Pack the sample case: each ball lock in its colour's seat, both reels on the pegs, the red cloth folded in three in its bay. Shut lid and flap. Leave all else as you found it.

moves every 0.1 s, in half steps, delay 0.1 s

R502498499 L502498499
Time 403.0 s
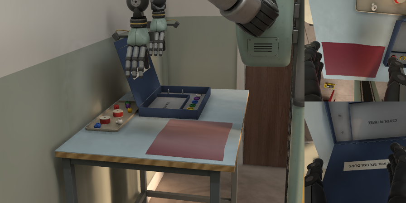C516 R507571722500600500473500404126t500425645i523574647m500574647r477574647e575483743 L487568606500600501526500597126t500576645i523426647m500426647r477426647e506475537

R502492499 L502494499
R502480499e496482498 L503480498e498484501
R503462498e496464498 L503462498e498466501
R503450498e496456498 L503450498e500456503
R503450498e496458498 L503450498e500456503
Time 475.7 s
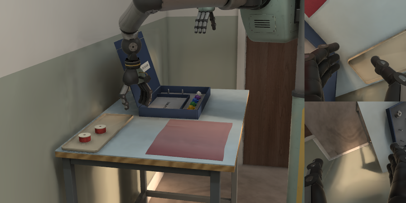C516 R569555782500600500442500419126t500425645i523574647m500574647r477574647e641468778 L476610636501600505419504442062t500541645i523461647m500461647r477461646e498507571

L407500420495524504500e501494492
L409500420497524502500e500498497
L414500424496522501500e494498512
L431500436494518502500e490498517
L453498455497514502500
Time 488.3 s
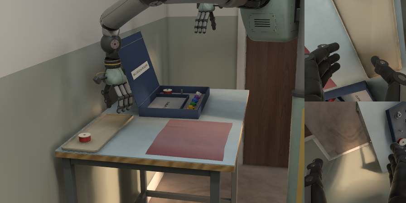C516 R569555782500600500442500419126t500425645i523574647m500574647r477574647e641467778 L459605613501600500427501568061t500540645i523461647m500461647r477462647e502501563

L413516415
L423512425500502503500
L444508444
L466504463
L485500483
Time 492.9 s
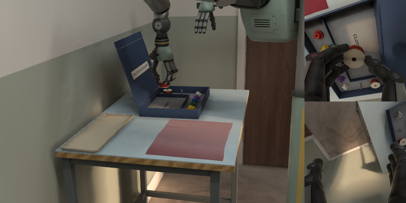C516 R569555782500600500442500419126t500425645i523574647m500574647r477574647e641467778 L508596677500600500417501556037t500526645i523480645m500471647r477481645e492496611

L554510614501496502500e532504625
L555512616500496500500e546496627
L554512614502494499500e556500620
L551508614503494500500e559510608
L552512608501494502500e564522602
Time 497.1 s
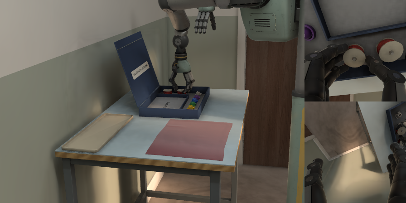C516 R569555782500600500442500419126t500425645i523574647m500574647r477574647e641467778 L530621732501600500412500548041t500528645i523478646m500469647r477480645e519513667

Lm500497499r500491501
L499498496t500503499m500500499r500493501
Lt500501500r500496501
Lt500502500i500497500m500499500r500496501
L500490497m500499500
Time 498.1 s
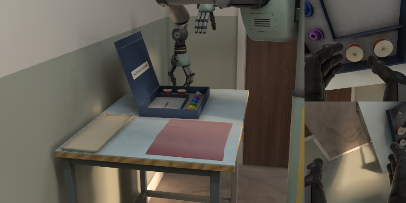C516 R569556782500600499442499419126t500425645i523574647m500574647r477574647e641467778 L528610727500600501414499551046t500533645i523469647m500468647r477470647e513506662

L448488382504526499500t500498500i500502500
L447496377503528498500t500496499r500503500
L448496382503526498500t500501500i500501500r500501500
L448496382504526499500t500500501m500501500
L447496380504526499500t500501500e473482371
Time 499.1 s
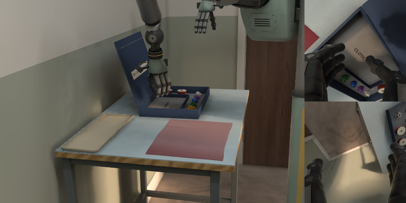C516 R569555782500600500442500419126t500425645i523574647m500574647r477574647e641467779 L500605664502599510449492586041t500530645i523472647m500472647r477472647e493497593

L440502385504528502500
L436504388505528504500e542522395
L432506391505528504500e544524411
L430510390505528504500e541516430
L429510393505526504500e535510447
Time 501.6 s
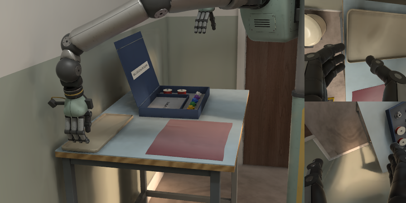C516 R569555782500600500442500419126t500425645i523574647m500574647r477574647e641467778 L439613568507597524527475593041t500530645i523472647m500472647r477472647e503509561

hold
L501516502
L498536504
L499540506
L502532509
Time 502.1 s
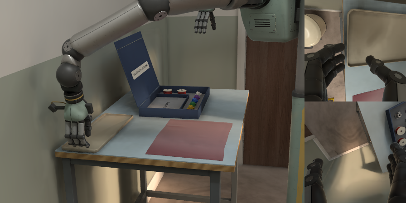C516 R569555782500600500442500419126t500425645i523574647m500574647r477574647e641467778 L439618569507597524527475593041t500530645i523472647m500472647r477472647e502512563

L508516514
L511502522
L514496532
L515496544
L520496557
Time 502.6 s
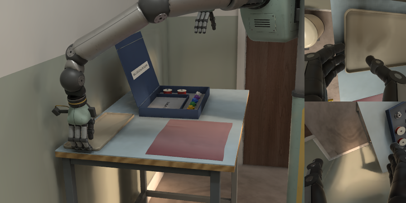C516 R569555782500600500442500419126t500425645i523574647m500574647r477574647e641467778 L440622574507597524527475593041t500530645i523472647m500472647r477472647e503513563

L525498571500498500500
L526498580e498488501
L526496583i500501500
L529496583
L529498583
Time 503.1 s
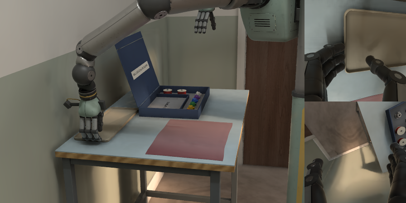C516 R569555782500600500442500419126t500425645i523574647m500574647r477574647e641467778 L446622595507597524526475593041t500530645i523471647m500472647r477472647e503510561

L527498582
L526498580
L524498569500498500500
L519496553
L511496529
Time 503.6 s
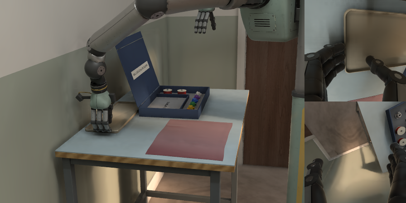C516 R569555782500600500442500419126t500425645i523574647m500574647r477574647e641467778 L452622616507597523526476594041t500530645i523472647m500472647r477472647e501510565

L504492509
L500480490
L497466480
L495452476
L495444476
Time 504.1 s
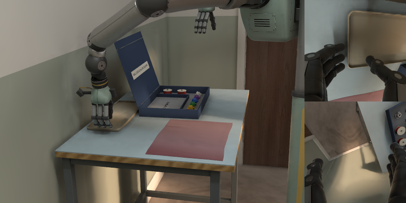C516 R569555782500600500442500419126t500425645i523574647m500574647r477574647e641467778 L452617616507597523526476594041t500530645i523472647m500472647r477472647e502509564

L497448482
L498460487
L498478494
hold
L503498500
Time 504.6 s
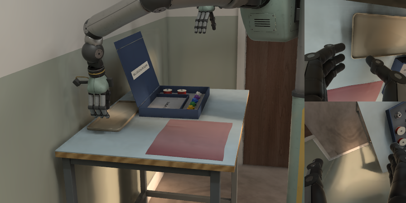C516 R569555782500600500442500419126t500425645i523574647m500574647r477574647e641467778 L451607612507597524526475593041t500530645i523472647m500472647r477472647e504505559

hold
hold
hold
R501508474t500503500i500497500m500497500r500497500 L517496510498502501500t500504500i500496500m500496500r500496500
R498520447500498500500t500507500i500493500m500493500r500493500 L535496521t500507500i500492500m500493500r500493500
R496530416t500510500i500490500m500490500r500490500 L548494529497504502500t500510500i500489500m500490500r500490500
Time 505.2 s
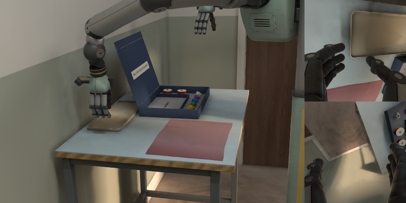C516 R569557778500600500442500419126t500426645i523572647m500572647r477572647e640467779 L453607614507597523527476593043t500531645i523471647m500470647r477471647e504505559

R494536393500498500500t500511500i500490500m500490500r500490500 L558494535495506504500t500512500i500488500m500489500r500488500e504494495
R495542382498496501500t500509500i500490500m500490500r500490500 L568494542495506504500i500491500m500491500e502492499
R493544379498496501500t500507500i500489500m500489500r500489500 L574494547494506502500e496496505
R493544379498496501500t500506499i500489499m500489499r500489499 L579494546494506502500e495498511
R492544377498496501500t500506499i500489499m500489499r500489499 L578494549494506502500e489494515
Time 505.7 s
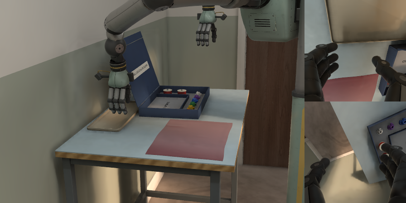C516 R567568748501600500444501417098t500439646i523556647m500556647r477556647e630469778 L470606625505598517532482593067t500543645i523458647m500458647r477458647e506504557

R493542379498496501500t500507500i500489500m500489500r500489500 L577492550494506502500
R495542378t500508499i500495500m500495500r500495500e401514463 L576492553494506502500
R495544378498498501500t500509499i500495500m500495500r500495500e396518452 L574492557494506502500
R495544378498496501500t500510500e394524444 L569492561494508502500
R495542378t500501500i500497500m500497500r500497500e396530435 L566494563494508502500
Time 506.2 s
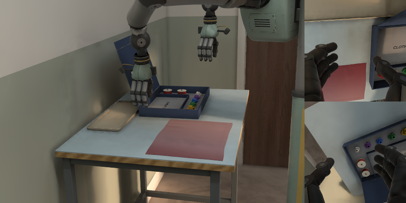C516 R564580715500600501447501415077t500449645i523545646m500545646r477545646e603472768 L490604639503599511538488592069t500544645i523457647m500458647r477458647e501503564

R495542378497496500500t500510500i500492500m500492500r500492500e399534423 L564494567494506502500
R494542380t500501500i500499500m500499500r500499500e406538415 L562494568494506502500
R496542379498496501500t500503500i500501500m500501500r500501500e413542405 L561492569494508502500
R496542376498496501500e422546396 L558492569494508502500
R497542378e434548392 L556494566494506502500
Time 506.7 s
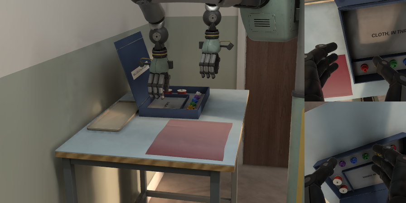C516 R561593682501600501450501414069t500455645i523541646m500541646r477541646e576482745 L507603658502600505544495590069t500544645i523457647m500458647r477458647e493500587

R495540382498498501500e446546393 L551494559496504501500
R497538391498496501500t500501500 L545494554496504501500
R497530415e474548430 L536496543497504502500
R499520441498498501500e485550459 L528496532498504501500
R503508473e494530485 L516496518
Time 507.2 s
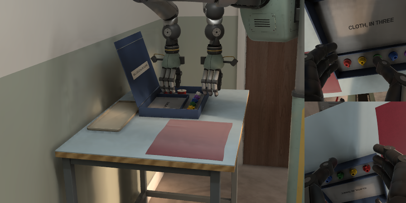C516 R559603654501600501452501412069t500455645i523543646m500543646r477543646e562495717 L518602672500600501548499588069t500544645i523457647m500458647r477458647e492500611

R502500493e499510496
hold
hold
hold
L503498500498500501500
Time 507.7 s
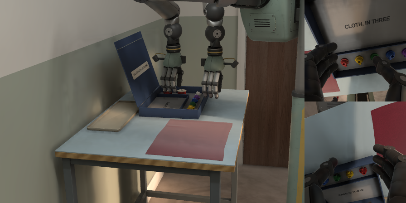C516 R559604651500600500452500412069t500455645i523543646m500543646r477543646e561498715 L519602674501600501548499588069t500544645i523457647m500458647r477458647e492500613

R504498502
R505498504
hold
hold
hold
B497502503
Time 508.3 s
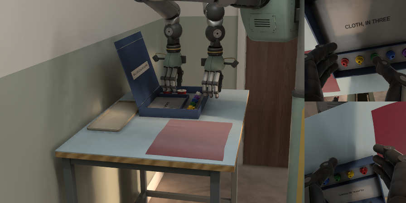C516 R559604652500600500452500412069t500455645i523543646m500543646r477543646e561498715 L519602674500600500548500588069t500544645i523457647m500458647r477458647e492500614

B489510511
L503498498 B478520522
B468529532
B461535540
B457537543
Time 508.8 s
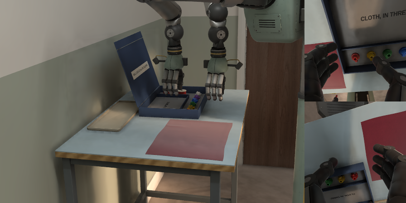C516 R562604638500600499458500409069t500455645i523543646m500543646r477543646e560498700 L520602657500600499543500590069t500544645i523457647m500458647r477458647e497499594

B457537543
B462533538
B470527531
B480518522
B491508511
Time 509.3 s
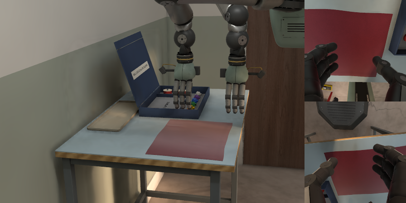C516 R570604601500600501471501404069t500455645i523543646m500543646r477543646e559498662 L527602614500600501530499595069t500544645i523457647m500457647r477458647e513500549

hold
hold
R485516513 L485516511 B500500500
R469532515e497532522 L467534512
R451550524e496554538 L447552519
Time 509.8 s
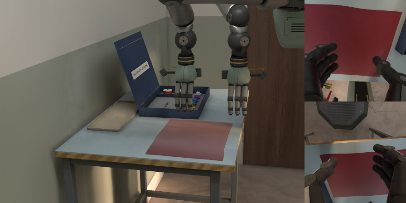C516 R570605597500600500474500404069t500455645i523543646m500543646r477543646e559499659 L526603609501600500527500596069t500544645i523457647m500457647r477458647e515501544

R438562538 L432564530
R445560540e503558538 L442562530
R462548530498502501500e505554534 L461550524500500503500
R483542515 L482542513
R497534502 L497534502
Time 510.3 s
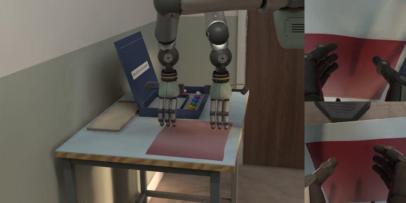C516 R557620605501600500473500404069t500455645i523543646m500543646r477543646e560514668 L511619615501600500527500596069t500544645i523457647m500457647r477458647e515510552

R503518498 L502518499
hold
hold
hold
hold
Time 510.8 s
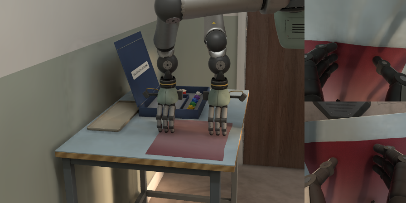C516 R556625605500600500473500404069t500455645i523543646m500543646r477543646e560517668 L511624615500600500527500596069t500544645i523457647m500457647r477458647e515513554

L503498500
R502498499 L503498498
R502498496 L505498496
hold
hold
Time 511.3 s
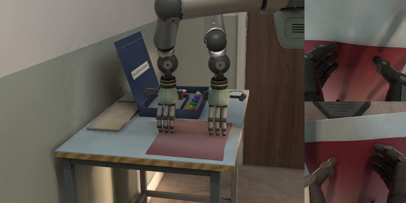C516 R556625605500600500473500404069t500455645i523543646m500543646r477543646e560517667 L511624615500600500527500596069t500544645i523457647m500457647r477458647e515513553

hold
R504500502 L501500502
R503504500 L501502502
R503506500 L503506500
R503504500 L503506500
R501504502 L503506500
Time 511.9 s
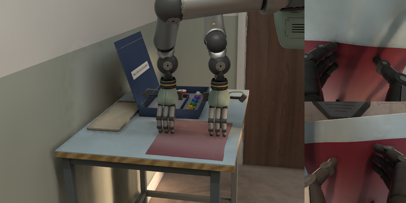C516 R556626604500600500473500404069t500455645i523543646m500543646r477543646e560518667 L511625615500600500527500596069t500544645i523457646m500458647r477458647e515513554

R501506502 Lr500499500
R501508502
R501506502
Rt500504500i500496500m500496500r500496500 Lt500496500i500504500m500504500r500503500
Rt500505500i500495500m500495500r500495500 Lt500495500i500505500m500505500r500505500
R501504502i500495500m500495500
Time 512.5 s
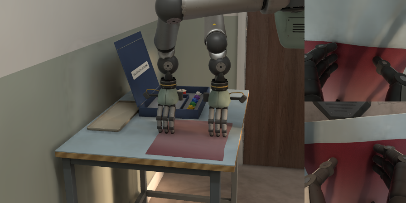C516 R556626604500600500473500404069t500455645i523542646m500542646r477542646e560518666 L511625615499600499527501596069t500544645i523457646m500457647r477457647e515513554

Rt500506500i500495500m500495500r500495500 Lt500495500i500505500m500505500r500505500
Ri500495500m500495500r500495500 Lt500495500i500505500m500505500r500505500
Rt500505500i500495500m500495500r500495500 L504506499t500495500i500505500m500505500r500505500
Rt500505500 Lt500495500i500505500m500505500r500505500
Rt500505500 Lt500494500i500503500m500503500r500503500
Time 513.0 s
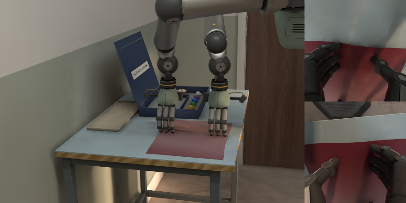C516 R556626604500600500473500404059t500459644i523535646m500535646r477536646e560518667 L511625615500600500527501596058t500539645i523463646m500463646r477463646e515513554

Rt500505500 Lt500482497i500509499m500509499r500509499
Rt500505500 Lt500472493i500514498m500514498r500514498
Rt500510499i500495500m500495500r500495500 Lt500477494
Rt500520496i500489498m500489498r500489498 L503504500t500488497i500509499m500509499r500509499
Rt500530492i500483497m500484497r500484497 Lt500488496i500511498m500511498r500511498
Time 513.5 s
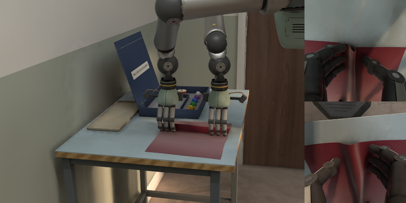C516 R556626604500600500473500404052t500463644i523533646m500533646r477533646e560518667 L511625615500600499527501596023t500517640i523476644m500476645r477476645e515514554

R502504503t500528491i500483496m500483496r500484497 Lt500492498i500509499m500509499r500509499
R502504503t500521492i500485497m500485497r500485497 Lt500508506i500497503m500497503r500497503
Rt500514495i500488498m500487498r500487498 L503502500t500508507i500496503m500497503r500497503
Rt500509498i500490499m500490499r500489499 L503504500i500499503m500499503r500499503
R503502500t500507499i500492499m500492499r500492499 Lm500502502r500502502
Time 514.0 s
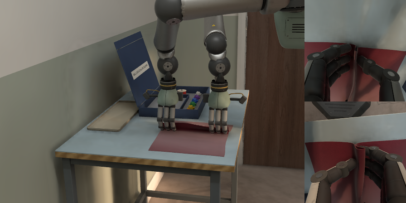C516 R556627605500600500473500404000t500495635i523512642m500512642r477512642e560518667 L511625615500600500527500596013t500514642i523483645m500483645r477483645e515513554

R501504502t500507499i500493499m500490498r500493499 Li500499501m500499501r500499501
R501506502t500505500i500496500m500491499r500496500 Lt500492497i500503499m500503499r500503499
Rt500502501i500499501m500492499r500499501 L503508500t500484493i500507497m500508497r500508497
Rt500499503i500501502m500494500r500501502 L503506498t500486494i500506498m500507498r500507498
R501506502t500507498i500497499m500489497r500497499 L503504500t500484492i500508497m500509497r500509497
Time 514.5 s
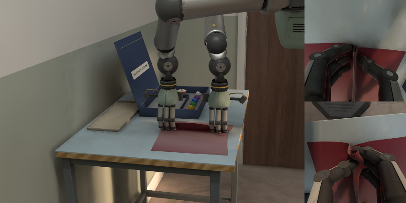C516 R556627605500600499473499404000t500496637i523504642m500511644r477505642e560518667 L511625615500600500527500596010t500512643i523484645m500485646r477485646e515514554

Rt500512495i500494498m500487496r500494498 Lt500483491i500509497m500510497r500509497
R501506502t500514493i500493497m500486495r500493497 L503504500t500483490i500509497r500508497
R501504502i500494498m500485495r500494498 Lm500512496r500506498
Rt500514493r500494498 L502506499t500483490m500513496r500505498
Li500502500r500505498
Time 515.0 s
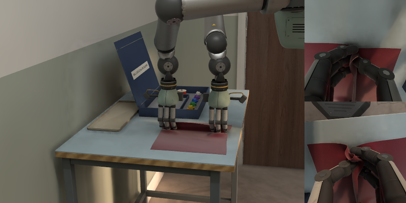C516 R556626605500600499473499404000t500496639i523499641m500512645r477502642e560518667 L511625615500600500527500596000t500503640i523497641m500487644r477495643e515514554

Rm500483495
R503506500t500514492i500498499m500483494r500494497 Lm500514496r500506498
Ri500498500 Lt500483490i500502500
Rt500515492
Rm500482494 Lm500515496
R503504500t500514493m500483495r500495498 L500504497t500484491i500501500m500514496
R503490500t500509496i500502501m500486496r500497499 L500490497t500489494i500498501m500512497r500503499
R502474503503498500500t500506497i500503502m500487496r500499500 L499472498502498499500t500492496i500496502m500510498r500501500
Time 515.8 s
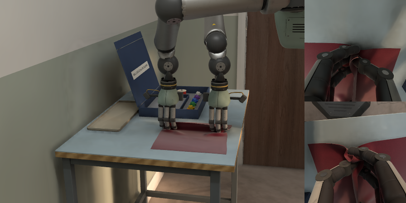C516 R556626605500600499473499404000t500496640i523496641m500512647r477502643e560518667 L511625615500600500527501596000t500502641i523499642m500486645r477495643e515514554

R503454518503490500500t500504498i500504502m500488496r500499500 L498452504502490499500t500494498m500510498r500500501
R506440538501480502500t500503499i500504502m500489496r500500501 L498436507501480502500t500496499i500496502m500509498r500500501
R505428558501472504500t500502500m500490497 L495422511501472504500t500496499m500508498
R502418570501466504500t500501500i500503502r500500501 L493412515501466504500
R497414577502462503500e518416571 L495408516500462503500t500496499e500452497
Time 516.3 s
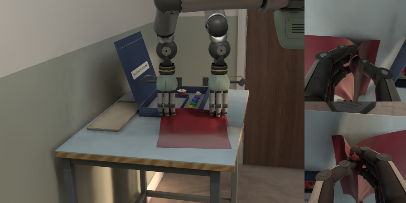C516 R556611614498600501490500401000t500496641i523501643m500511648r477503645e560508675 L510609616498600501510499599000t500503642i523494644m500487647r477494645e515507551

R495416578502462503500i500501501e526414570 L495408516500462503500t500497499e503432508
R492420578504462505500t500502500 L499414518501462504500e507422517
R492428580504462505500 L503422520501462504500i500500501e510428517
R488434585504462502500t500502500 L503430525502462503500e513436521
R485440588504464502500 L504438529504462502500e513448525
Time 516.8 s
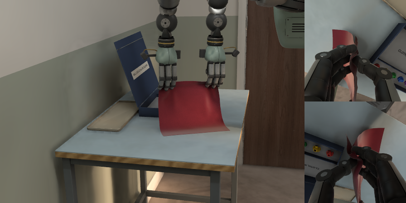C516 R554589635494600501526503404000t500495642i523502644m500511648r477503645e568486696 L509586621495600502474497597000t500502642i523494645m500487647r477494645e516489552

R481448593505462504500 L503446535504462502500
R481456593507462502500 L507454540504462502500e509472533
R478462595507462502500 L509460543505462504500e513466538
R477464597508462504500 L512466543505462504500e512474541
R475464595508462504500 L513468545504464502500
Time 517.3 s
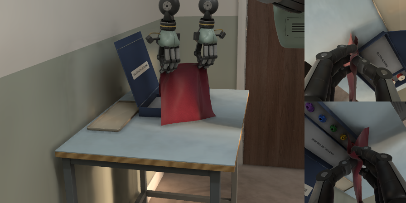C516 R548576661491600503559508419000t500495642i523502644m500511648r477503645e584475715 L510573632491600504441492581000t500503642i523494645m500487647r477494645e520477560

R473464592507464502500 L513466548505464504500e513482545
R472464590507464502500 L515466548505462504500e520472547
R471464588507462502500 L517468547505462504500e520478547
R469462587507462502500 L518468551505462504500e519482546
R467462584507462502500 L518468551507462502500e526476553
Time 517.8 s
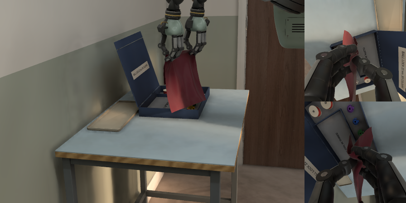C516 R540566686487599504583513445000t500495642i523502644m500511648r477503645e600470727 L514564646487599504417487554000t500503642i523494645m500487647r477494645e524471571

R467464581507462502500 L518468551505464504500e529476553
R470466574507466502500 L519470550504466502500e529482553
R476472555505474504500 L517478540504474502500e529480543
R484480536504480502500 L512484526504482502500e522486531
R490486517504488502500 L505490511503490500500
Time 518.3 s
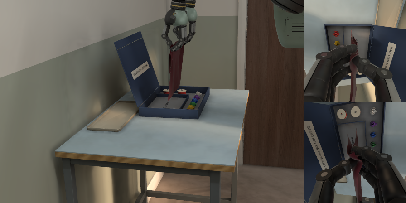C516 R532558706484599504595516473000t500495642i523502644m500511648r477503645e608467731 L518557660484599504405483527000t500503642i523494645m500487647r477494645e532464585

R497494502
hold
L500500497500500500500
hold
L503498498
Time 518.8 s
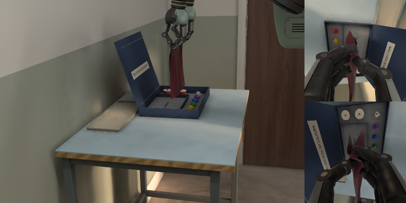C516 R531557707483598505596517476000t500495642i523502644m500511648r477503645e609467731 L518556661484599504404483524000t500503642i523494645m500487647r477494645e533463587

hold
L501498494
hold
hold
R502498499
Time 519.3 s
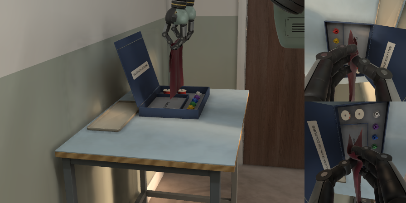C516 R531557707483598505596517476000t500495642i523502644m500511648r477503645e609467731 L519556661484599504404483524000t500503642i523494645m500487647r477494645e533463587

hold
hold
hold
hold
hold
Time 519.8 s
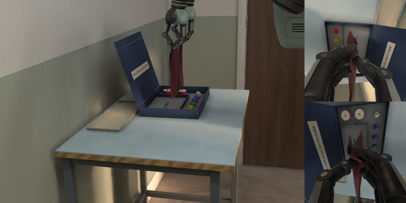C516 R531557707483598505596517476000t500495642i523502644m500511648r477503645e609467731 L519556661484599504404483524000t500503642i523494645m500487647r477494645e533463587

hold
R504518499 L505518496501500502500
R507538500500500503500 L508538497
R510548500 L510548497500498503500
R508550501501498504500 L512552499501498504500
